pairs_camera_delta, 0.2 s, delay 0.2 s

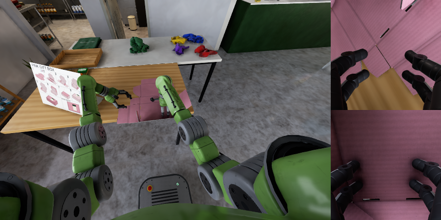R -7 -2 814, 0 59 81, -15 -80 58, 78, tips 18 -46 147, 18 48 147, -18 46 146, -18 -47 146. L -274 -60 775, 52 31 79, -46 89 -4, 55, tips 18 36 146, 18 -35 146, -18 -35 146, -18 35 147. Base. Camera 1470, 0 -60 -80

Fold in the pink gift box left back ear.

R: position x=+0 y=+11 z=+11 rotation rx=-0.5 ry=+0.0 rz=+0.1 grip=-1 thumb thumb_x=+0 thumb_y=+1 thumb_z=+0 index index_x=+0 index_y=-1 index_z=+1 middle middle_x=+0 middle_y=+0 middle_z=+0 ring ring_x=+0 ring_y=+3 ring_z=+1 | L: position x=-4 y=-20 z=+6 rotation rx=+11.4 ry=+4.8 rz=+10.5 grip=+1 thumb thumb_x=+0 thumb_y=+0 thumb_z=+0 index index_x=+0 index_y=+0 index_z=+0 middle middle_x=+0 middle_y=+0 middle_z=+0 ring ring_x=+0 ring_y=+0 ring_z=+0
